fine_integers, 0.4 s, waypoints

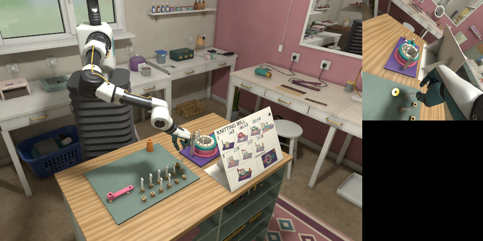R 386 -555 955, 2 -1 -100, 96 28 2, 6, tips 15 32 124, 16 62 125, 6 44 74, -10 40 66, -21 39 60. Base. Camera 224 -1510 1672, 14 85 -51, 99 -15 2
38566,-55457,95536,18782,24939,71,592,1536,3178,12441,1576,6158,12550,625,4383,7432,-969,3992,6620,-2129,3878,5963,0,0,0

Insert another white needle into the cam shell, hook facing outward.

35075,-58467,91536,16019,27030,-80,636,1536,3194,12438,1565,6152,12549,620,4360,7358,-973,4010,6542,-2099,3854,5800,-76,-31,-12
